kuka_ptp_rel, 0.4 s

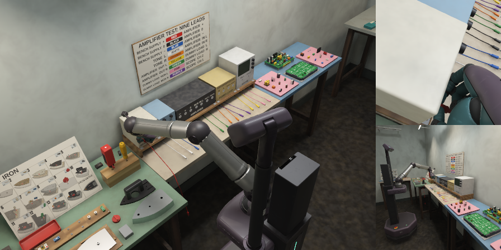R joints -21 49 0 53 -32 77 126, 702 142 906, 30 16 -94, -1 -99 -17, 0, tips 16 37 106, 18 56 109, 6 45 62, -10 43 56, -22 42 51. Torso joints 547. Base. Camera -466 764 2113, 59 -47 -65, -66 -75 -6

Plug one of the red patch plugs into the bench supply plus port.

PTP_REL {A1 -0.12, A2 0.56, A3 -0.01, A4 -1.22, A5 0.08, A6 0.62, A7 -0.26}
